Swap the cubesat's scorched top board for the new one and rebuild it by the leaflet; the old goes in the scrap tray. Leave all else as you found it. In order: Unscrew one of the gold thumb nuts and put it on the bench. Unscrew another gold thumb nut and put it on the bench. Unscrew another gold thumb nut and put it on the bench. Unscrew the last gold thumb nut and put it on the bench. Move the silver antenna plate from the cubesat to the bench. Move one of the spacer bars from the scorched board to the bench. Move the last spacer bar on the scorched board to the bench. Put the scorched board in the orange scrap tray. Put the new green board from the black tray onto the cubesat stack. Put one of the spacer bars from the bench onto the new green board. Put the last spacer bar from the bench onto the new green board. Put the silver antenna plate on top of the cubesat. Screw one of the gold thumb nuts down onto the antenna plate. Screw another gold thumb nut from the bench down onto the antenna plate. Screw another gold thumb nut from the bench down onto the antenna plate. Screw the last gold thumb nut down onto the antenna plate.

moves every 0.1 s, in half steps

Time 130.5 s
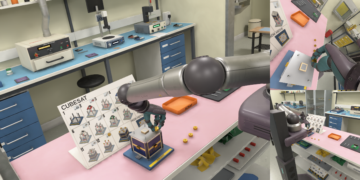C524 R503647480500600500581500559009t513535624i524555624m506563626r490543556l478542551e539562401

hold
hold
R509486498
R509474498
R509462498
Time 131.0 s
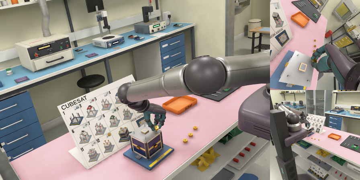C524 R503646480500600501581499559008t513536624i524554624m506563626r490543556l478542551e539561400

R507458502500504500500i499497499
R511464514500518500500t500514495i500501501m500487494
R523474530500538500500
R542488553500570500500t501514495
R558502571498596501500
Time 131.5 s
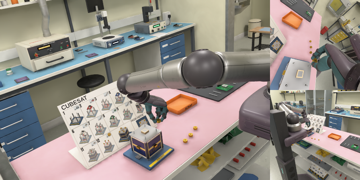C524 R507639484500600501591499542008t513536624i524555625m506564626r490543556l478542551e537559406

R569512586498614501500
R573520588498622501500t501516495i499497499m500485493
R573528588500624500500t501518493i499496498m500484492
R572538583500626500500t502521492i499495498m499483492e480530653
R568546581500624500500i499497499m499483492e491532652
